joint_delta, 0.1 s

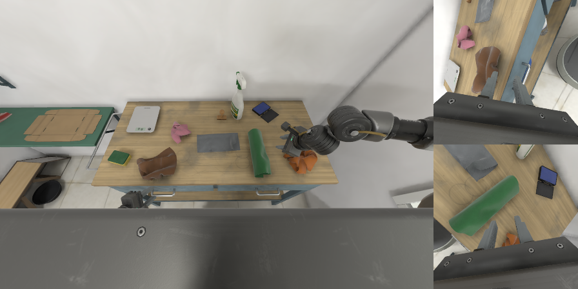R joints 75 59 -98 130 -55 -43 81, 464 -292 1017, 49 14 -86, 81 -43 39, 38. L joints -49 37 -8 137 -1 -36 -46, 259 281 930, 67 -24 -70, -73 -12 -67, 34. Torso joints 893. Base. Head 0 59. Camera 118 0 1573, 52 0 -86, 0 -100 0

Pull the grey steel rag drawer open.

R482586512515563539314500 L433474517419528657396500 B500500500
